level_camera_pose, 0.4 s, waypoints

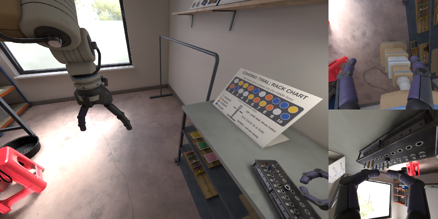R 439 428 170, -46 75 48, -67 7 -74, 13, tips 0 -15 130, 0 14 131. L -191 278 282, 0 100 0, 100 0 3, 126, tips 0 75 146, 0 -74 147. Base. Head -2 36. Camera 1336, 0 59 81, 100 0 0
R610607293454575548433507426013t500500500i500500500 L452569321500600500600500503126t500500500i500500500 B500500500 E500500

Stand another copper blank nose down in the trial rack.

R630608274466587536457519412013 L452569320500600500600500503126
